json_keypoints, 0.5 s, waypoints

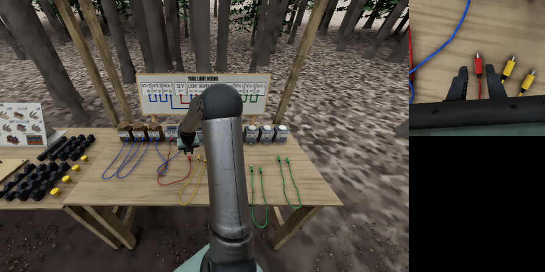R 559 -144 61, 25 -8 -96, -32 -95 0, 26. Head -33 39. Camera 4 104 665, 65 -42 -63, -54 -84 0
{"arm": {"points": [529.1, -134.4, 176.9, 566.8, -122.4, 61.2, 552.0, -166.4, 61.2]}, "head": [-0.572, 0.678]}

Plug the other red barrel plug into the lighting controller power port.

{"arm": {"points": [528.5, -136.6, 131.7, 565.8, -124.4, 16.0, 550.9, -168.4, 15.8]}, "head": [-0.574, 0.678]}
